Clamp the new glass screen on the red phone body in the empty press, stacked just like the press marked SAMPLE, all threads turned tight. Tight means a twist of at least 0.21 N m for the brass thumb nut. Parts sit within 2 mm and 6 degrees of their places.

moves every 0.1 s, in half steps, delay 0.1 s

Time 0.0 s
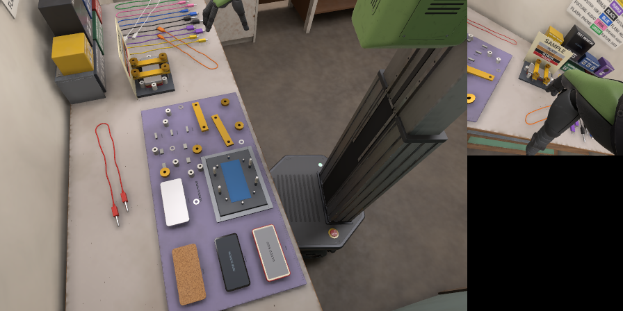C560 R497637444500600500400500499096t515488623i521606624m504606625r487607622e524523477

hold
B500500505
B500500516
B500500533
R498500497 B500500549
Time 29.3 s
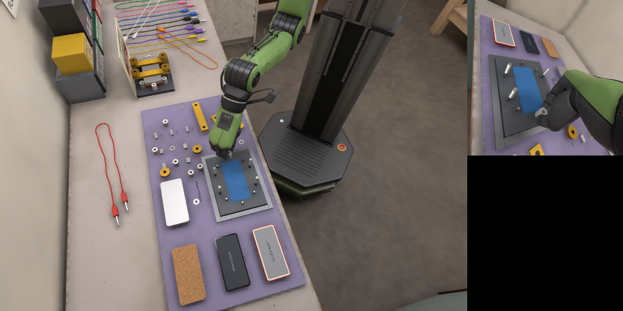C560 R499669350500600500455500411003t516533624i516558625m506544566r490542559e542634436

R500508500
R500510500
R501510502
R501508502
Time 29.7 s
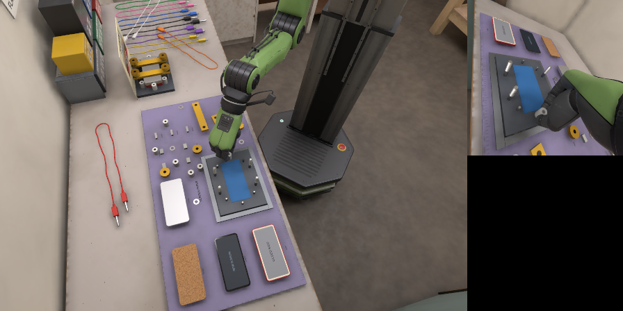C560 R499671350500600500455500411003t516533624i516558625m506544566r490542559e542634436

R500506500
hold
R500500500
hold
Rt500505499i501495499
Rt500502500i500498500
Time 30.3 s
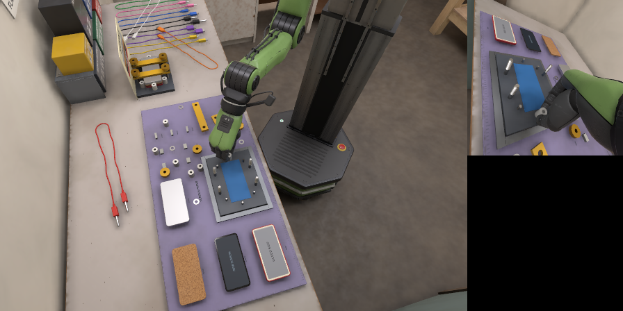C560 R499672350500600500455500411003t516533624i516559625m506544566r490542559e542634436

Rt500499500i500501500
Rt500498500i499502500
Rt500497500i499503500
Rt500496500i499504500
Ri500505500m500499503r500499503
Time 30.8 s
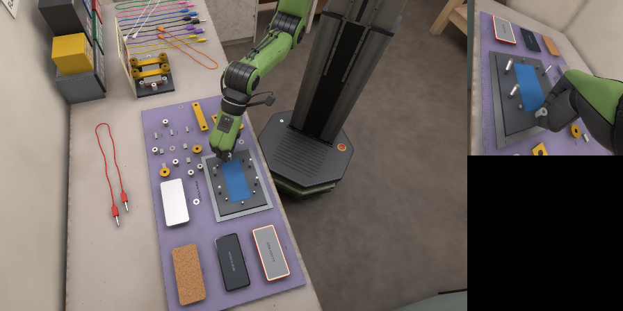C560 R499672350500600500455500411007t515530624i515561626m506544566r490542559e542634436

Rm500500505r500499505
Rm500500505r500499505
Rm500500505r500500504
Rm500500502
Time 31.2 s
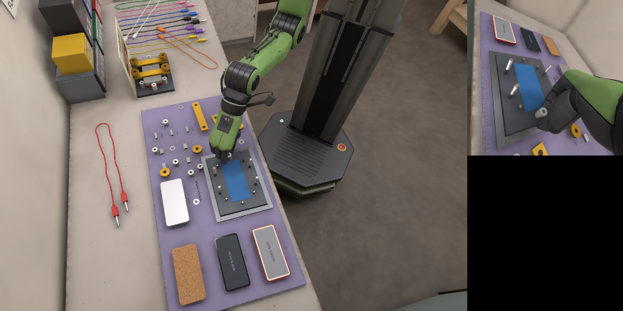C560 R499672350500600500455500411012t515528624i515566626m506543570r490540564e542634436

Rm500500502
Rm500501502
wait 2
R500492500
R498484501500502500500
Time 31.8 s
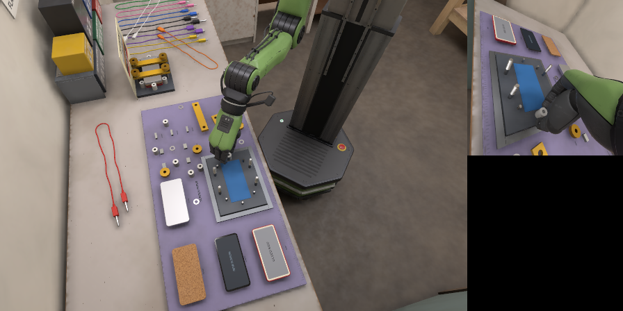C560 R499672350500600500455500411012t515527624i515566626m506544574r490541566e542634436

R486478500499508498500
R471476500498514497500t500498500i500502499
R453478498495522493500
R440484497494530492500
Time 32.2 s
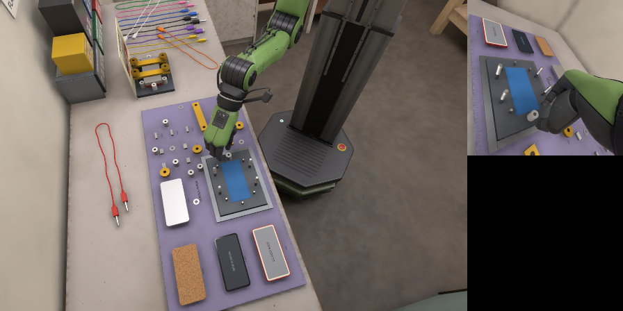C560 R495667350502600499449500414013t515527624i516566625m506544575r490541566e540634436

R431490499494534492500
R427494499494534492500
R427498499493534493500
R425502500490534492500
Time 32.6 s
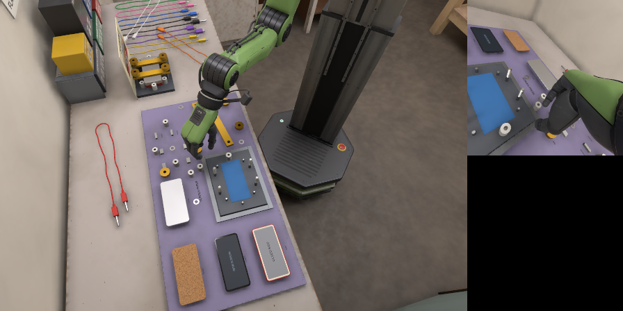C560 R481665349507600494430500428015t515525624i516568625m506544575r490541566e531630434

R423506501490534492500
R426512502491532494500
R436512502492526496500
R451512502493518497500
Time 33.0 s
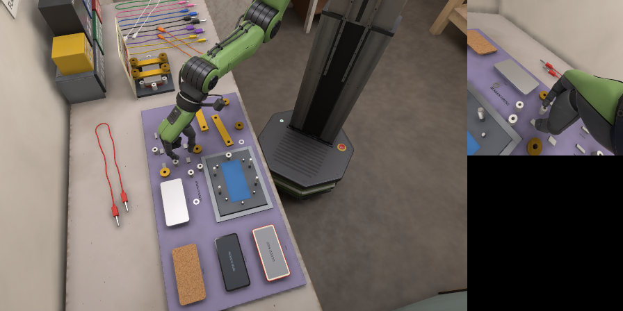C560 R466667349510598485416501446015t515525624i516568625m506544575r490541566e523625432

R474506501496510498500
hold
hold
R498500501
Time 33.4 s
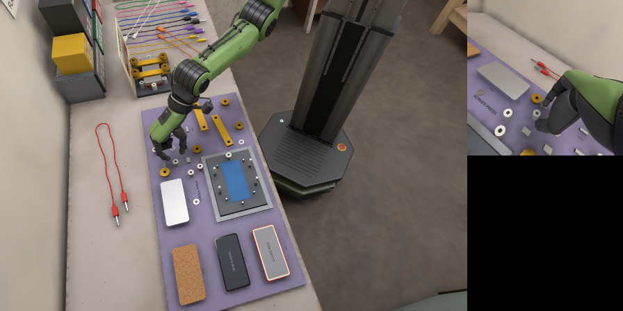C560 R462668349510598482412501452015t515525624i516568625m506544575r490541566e519623431

R498500501
hold
R500500500
R501506494
R501514487500498500500
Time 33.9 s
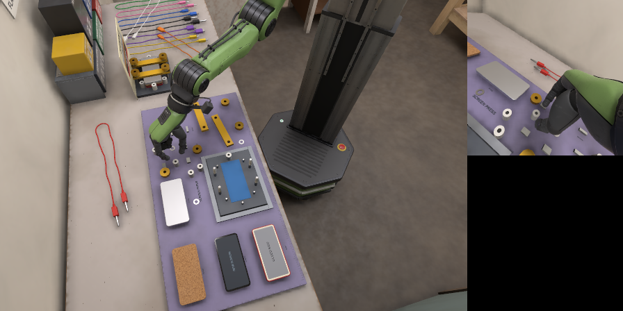C560 R462668349510598482412500452015t515525624i516568625m506544575r490541566e519623431

R501520487500496500500
R500524493
R501524497
R500518500
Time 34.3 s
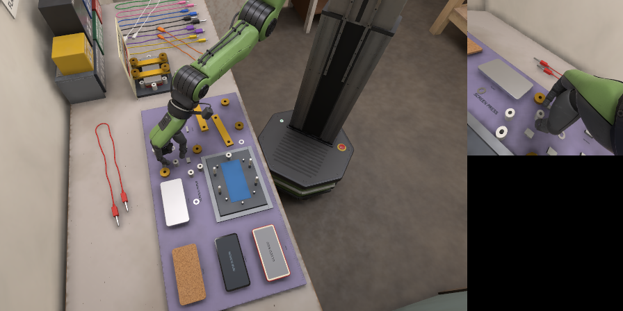C560 R461672347511598482413500450015t515525624i516568625m506544575r490541566e519621429

R500508500
hold
hold
Rt500506500i499497501
R500500500
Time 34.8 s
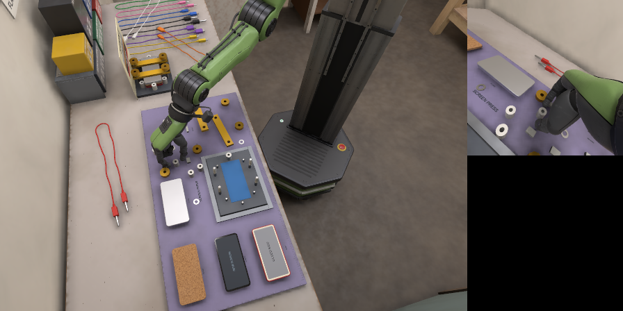C560 R461675347511598482413500450015t515525624i516568625m506544575r490541566e519621429

Rt500506500i500496500
Rt500505500i501493500
Rt500504500i501493500
Rt500505500i501494500
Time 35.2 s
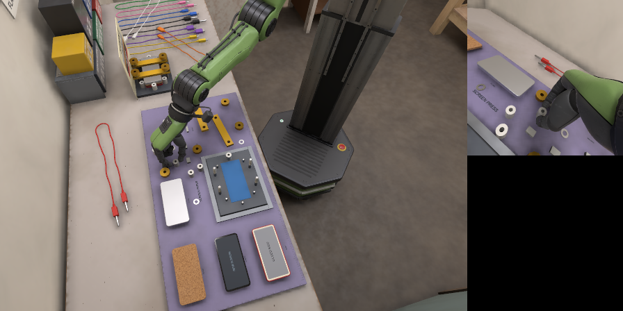C560 R461675347511598482413500450006t515532625i515563626m506544575r490541566e519621429

Rt500501499i500497499
Rt501506498i501493498m500500498r500500499
Rm500500497r500500497
Rt501507498
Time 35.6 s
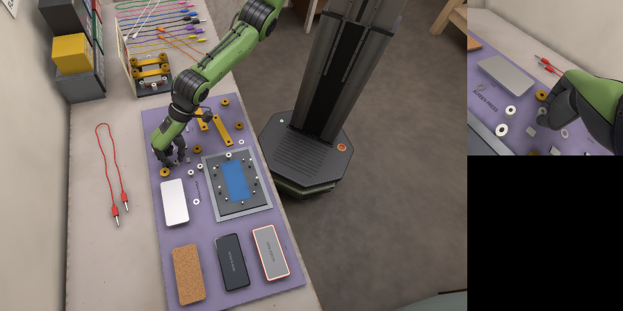C560 R461675347511598482413500450004t515533624i516560626m506544574r490541565e519621429

Rm500500497r500500497
Rt500507498m500500497r500500497
Ri501493498m500500497
R500496500
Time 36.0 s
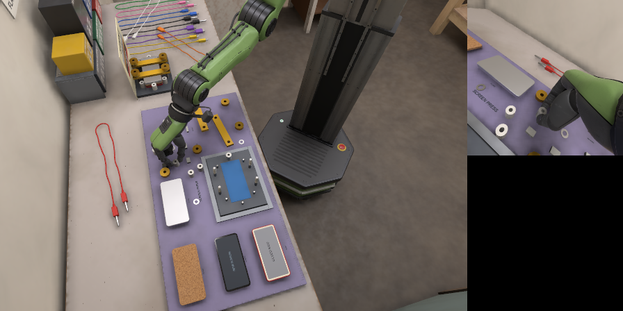C560 R461675347511598482413500450003t515534624i516559626m507544570r490541562e519621429

R502488499m500500497r500501498
R512478499500498500500
R529468497500494500500
R556464493500488500500
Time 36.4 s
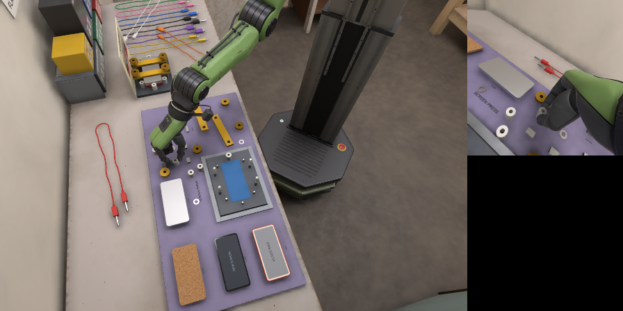C560 R462672347511598482413500450003t515534624i516559626m507544567r490541559e519622429

R581464488500482500500
R600474487500476500500
R604484485500474500500
R589500488500478500500
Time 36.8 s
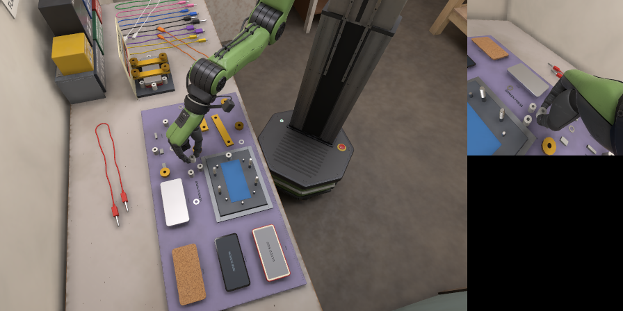C560 R477665345512598483420500440003t515534624i516559626m507544567r490542559e527627431

R561514490500484500500
R534518494
R517510496501496497500
hold
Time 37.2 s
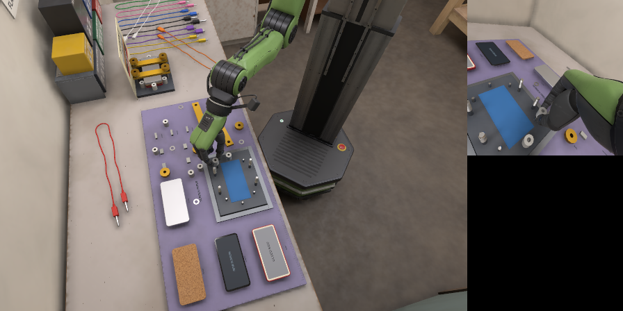C560 R490667343514598485428500431003t515534624i516559626m507544567r490542559e535631432

R502500499500500500500
R500500500t502506499
hold
hold
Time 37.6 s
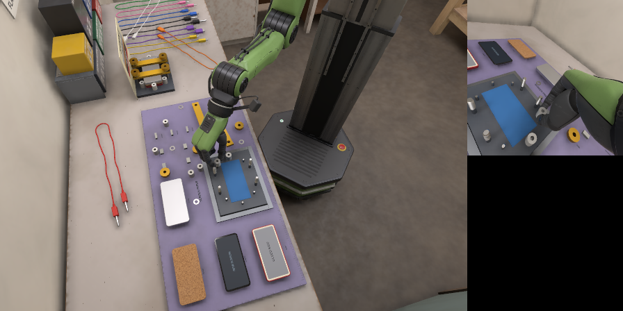C560 R491667343515598485428500431003t515534624i516559626m507544567r490542559e536631432

R500502500
R500504500
R500506500
R500506500
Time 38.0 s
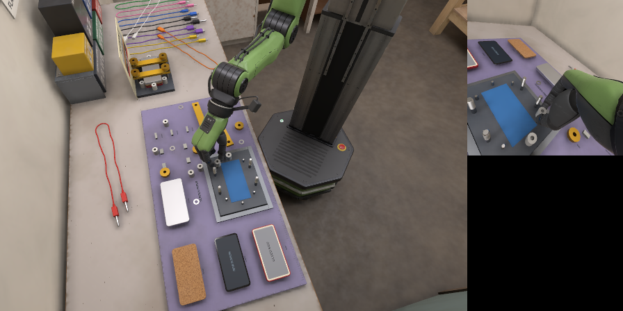C560 R491668343515598485428500431003t516533625i516559626m507544567r490542559e536631432

hold
R500504500
R500506500
R500506500
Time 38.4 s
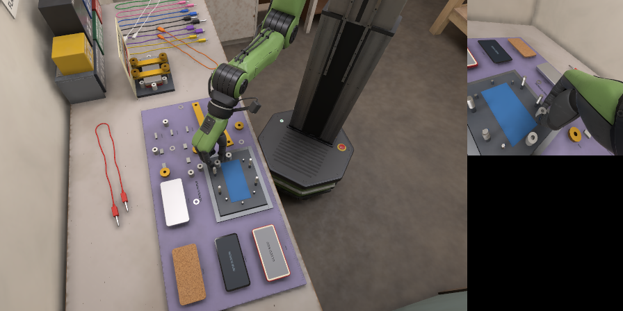C560 R491669343514598485428500431003t516533625i516559626m507544567r490542559e536631432

R500510500
R500510500t500506498i501494498
R500510500
R500508500
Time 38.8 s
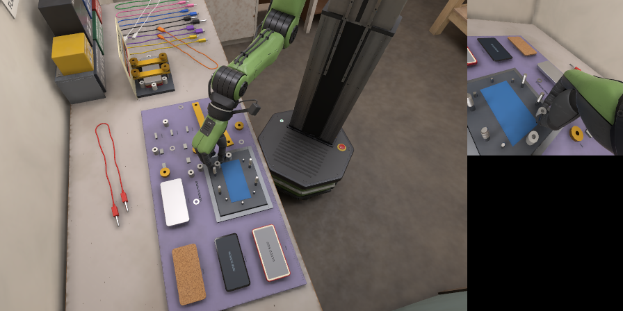C560 R491671343515598485428500431003t516533625i516559626m507544567r490542559e536631432

R500506500
hold
hold
hold
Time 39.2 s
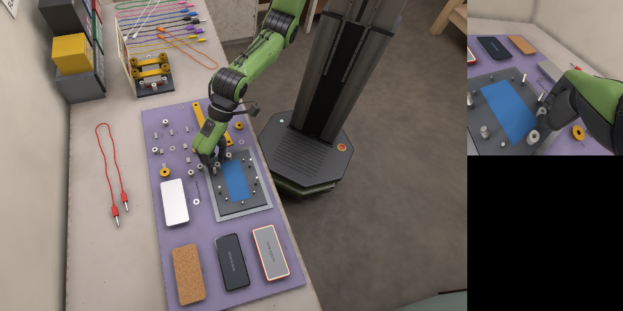C560 R491672343514598485428500431003t516533624i516559626m507544567r490542559e536631432

Rt500503499i500497499
Rt500501500i500500501
Rt500498500i500501500
Rt500497500i500503500
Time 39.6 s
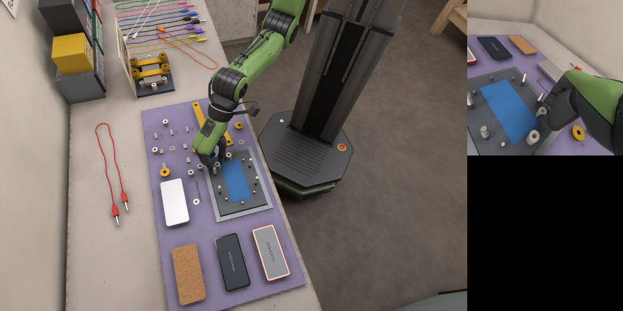C560 R491672343514598485428500431004t516533625i516560627m507544567r490542559e536631432

Rt500496500i500504499
Rt500495500i499506500m500500502r500499502
Rt500497500i499504500r500499504
Rm500500502r500499505
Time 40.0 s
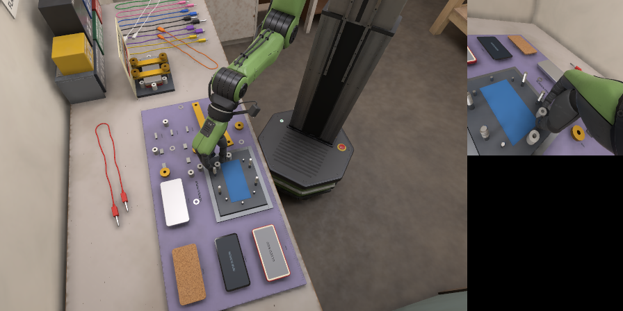C560 R491672343514598485428500431011t515528625i515565626m507544567r490541560e536631432

Rm500500502r500500505
Rm500500502r500500503
Rm500500502r500500502
Rm500500502
Rm499500502
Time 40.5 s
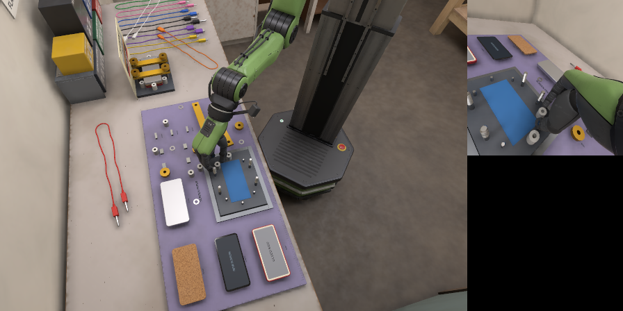C560 R491672343514598485428500431013t515527624i515566626m507544571r490540566e536631432

Rm499500502
Rm500500502
R500496500m500500502
R500488500
R498476501m500500501
R495464503500502500500
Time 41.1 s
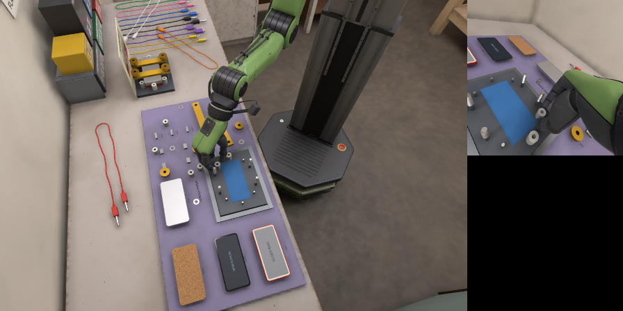C560 R491670343515598485428500431013t515527624i515566626m506544574r490540566e536631432

R479460519501504502500
R459468543505510504500
R441480562508514504500t500498500i500502500
R432490571509518506500
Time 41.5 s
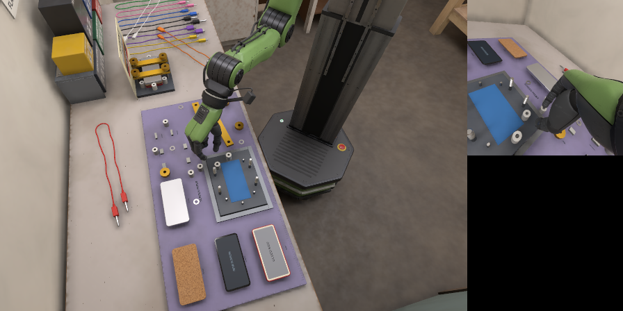C560 R485663349512598486425500434013t515527624i515566626m506544574r490540566e533631434

R429498573509518506500
R429504573509518506500
R428506571509520506500
R426510572509520506500
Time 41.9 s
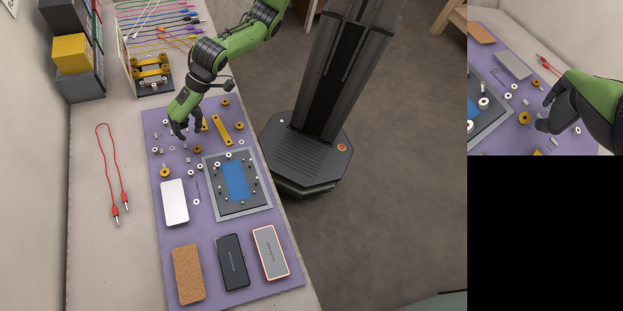C560 R470663364506599491416500445015t515525625i515568626m506544574r490540566e525632443

R428514571509518506500
R431518569509518506500
R440518561508516504500
R452516550507512503500
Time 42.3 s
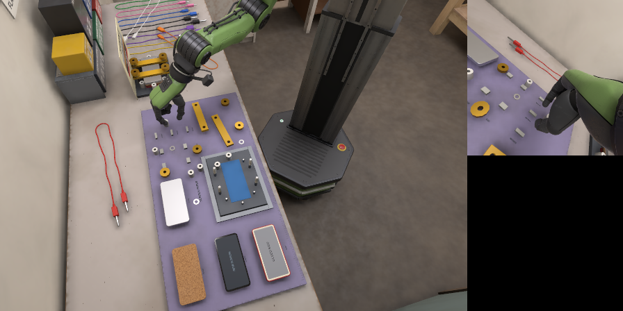C560 R456666378501600497410500457015t515525625i515568626m506544574r490540566e517630452

R468510534506508501500
R485504517503504501500
hold
hold
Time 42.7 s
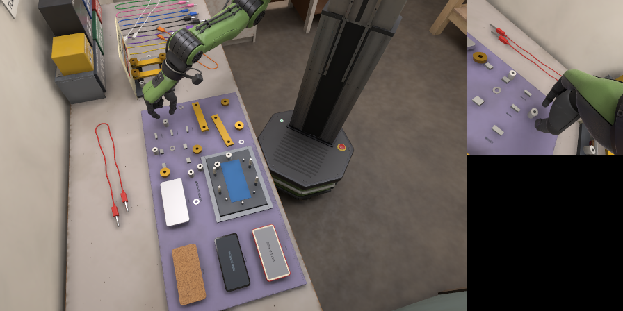C560 R450668384500600500408500462015t515525625i515568626m506544574r490540566e514629455

hold
R500506493500496500500
R500514486500494500500
R500522486500494500500
R500526493500496500500
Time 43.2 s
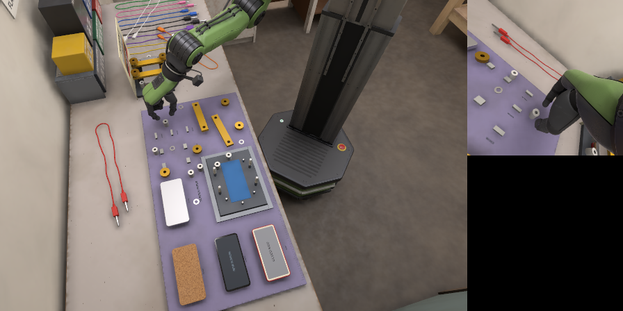C560 R450669383500600500409500459015t515525625i515568626m506544574r490540566e514629454

R501524497500496500500
R500518500
R500510500
hold
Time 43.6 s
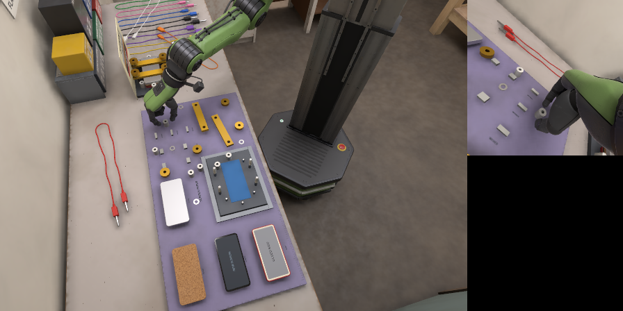C560 R450674382500600500410501457015t515525625i515568626m506544574r490540566e515629453

hold
Rt500505500i500494500
R500500500t500506500i500493500
Rt500506500i501493500
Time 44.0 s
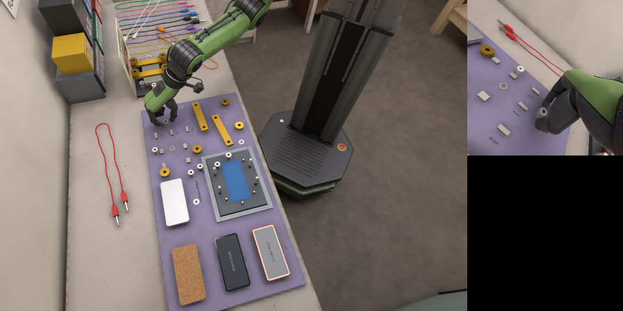C560 R450675382500600500410500457012t515527625i515565626m506544574r490540566e515629453

Rt500505500i501492500
Rt500505500i501493500
Rt499502500i500495499
Rt500504498i501494497
